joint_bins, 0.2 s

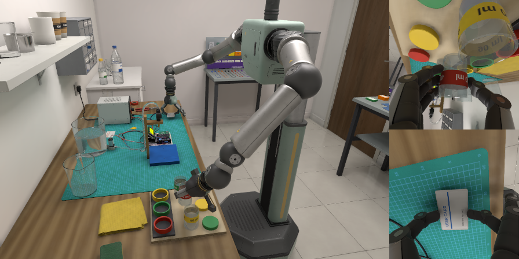R joints 37 57 -49 67 -73 -22 -87, 486 -502 23, 0 -1 -100, -99 12 0, 46, tips 0 -34 131, 23 95 136, 0 29 130, -23 95 136. L joints 76 73 -123 74 -13 44 -44, 510 455 101, 31 -63 -71, 90 44 1, 47, tips 0 32 145, 23 -28 146, 0 -32 147, -23 -27 146. Torso joints 812. Base. Camera 613 1211 710, -15 -89 -42, -99 17 1

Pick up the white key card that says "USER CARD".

132 128 131 141 116 123 148 62 128 128 128 128 125 129 128 128 128 128 125 129 150 143 130 151 104 118 124 65 128 128 128 128 128 128 128 128 128 128 128 128 128 128 128 128
